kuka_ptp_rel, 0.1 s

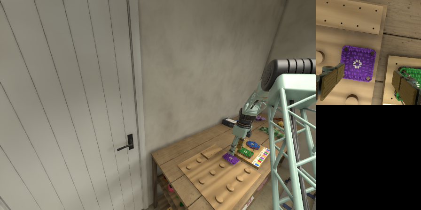R joints 31 47 87 -1 45 -61, 785 -452 108, 1 -2 -100, 51 -86 2, 112. Torso joints 125. Base. Camera 73 210 776, 94 0 -34, 0 -100 0

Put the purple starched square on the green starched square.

PTP_REL {A1 -0.29, A2 0.40, A3 0.92, A4 0.02, A5 -1.31, A6 0.28}
